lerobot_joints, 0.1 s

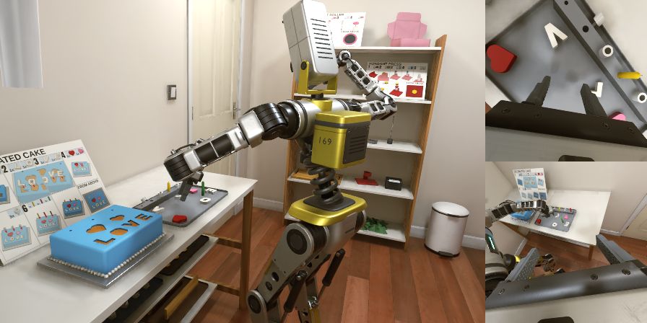R joints 96 93 -45 117 -43 85 -13, 303 -279 486, 40 67 -62, 83 -55 -5, 110. L joints 47 45 -64 104 -140 101 114, 446 276 51, 17 35 -92, 90 -43 0, 59. Torso joints 421. Base. Camera -621 931 527, 71 -65 -26, -67 -74 4
{"right_j1.pos": 96.2, "right_j2.pos": 93.1, "right_j3.pos": -45.0, "right_j4.pos": 116.9, "right_j5.pos": -43.0, "right_j6.pos": 85.4, "right_j7.pos": -13.0, "right_grip.pos": 100, "left_j1.pos": 47.4, "left_j2.pos": 44.8, "left_j3.pos": -63.9, "left_j4.pos": 103.8, "left_j5.pos": -140.2, "left_j6.pos": 100.8, "left_j7.pos": 114.1, "left_grip.pos": 54, "t1.pos": 421.1, "forward.pos": 0.0, "left.pos": 0.0, "turn_left.pos": 0.0}

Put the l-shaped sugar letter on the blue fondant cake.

{"right_j1.pos": 96.3, "right_j2.pos": 92.9, "right_j3.pos": -44.8, "right_j4.pos": 116.7, "right_j5.pos": -43.0, "right_j6.pos": 85.6, "right_j7.pos": -12.7, "right_grip.pos": 100, "left_j1.pos": 49.3, "left_j2.pos": 41.4, "left_j3.pos": -65.0, "left_j4.pos": 99.2, "left_j5.pos": -139.8, "left_j6.pos": 101.6, "left_j7.pos": 117.0, "left_grip.pos": 54, "t1.pos": 420.1, "forward.pos": 0.0, "left.pos": 0.0, "turn_left.pos": 0.0}
